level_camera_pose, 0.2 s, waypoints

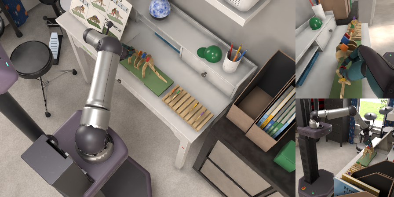R -98 1387 956, 55 70 45, 61 3 -79, 0, tips 15 37 124, 17 55 125, 7 45 62, -10 43 56, -22 42 51. Base. Camera 1509, -1 90 44, 100 1 0
R475847489555570545561503421000t500500500i500500500m500500500r500500500l500500500 B500500500

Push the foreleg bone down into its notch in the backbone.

R475847489555570545561503421003t500496500i499503500m500499501
